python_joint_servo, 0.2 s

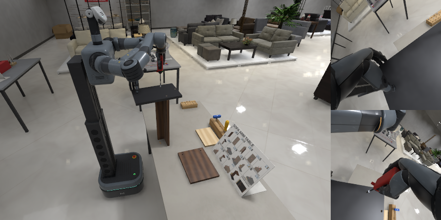R joints 71 70 -45 126 108 -68 -6, 461 -43 1390, -1 0 -100, 19 98 0, 35, tips 17 22 123, 26 73 125, 6 74 124, -14 66 121. L joints 93 19 -83 126 103 -97 -136, 270 -75 1205, 4 -23 -97, 15 -96 23, 73, tips 16 -2 124, 28 -91 124, 6 -91 124, -17 -91 121. Torso joints 919. Base. Camera 319 -1262 1799, 12 82 -56, 99 -16 -1
right.servo_j([1.241, 1.216, -0.789, 2.198, 1.887, -1.179, -0.098])
right.gripper.move(0.035)
right.move_thumb(0.017, 0.022, 0.123)
right.move_index(0.026, 0.073, 0.125)
right.move_middle(0.006, 0.074, 0.124)
right.move_ring(-0.014, 0.066, 0.121)
left.servo_j([1.626, 0.328, -1.441, 2.195, 1.801, -1.698, -2.373])
left.gripper.move(0.073)
left.move_thumb(0.016, -0.002, 0.124)
left.move_index(0.028, -0.091, 0.124)
left.move_middle(0.006, -0.091, 0.124)
left.move_ring(-0.017, -0.091, 0.121)
torso.move(0.919)
base.move(0.000, 0.000, 0.000)

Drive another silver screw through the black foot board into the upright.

right.servo_j([1.230, 1.214, -0.797, 2.200, 1.877, -1.171, -0.103])
right.gripper.move(0.020)
right.move_thumb(0.024, 0.068, 0.102)
right.move_index(0.023, 0.043, 0.114)
right.move_middle(0.006, 0.055, 0.117)
right.move_ring(-0.017, 0.067, 0.122)
left.servo_j([1.625, 0.329, -1.441, 2.191, 1.801, -1.698, -2.378])
left.move_ring(-0.016, -0.092, 0.121)
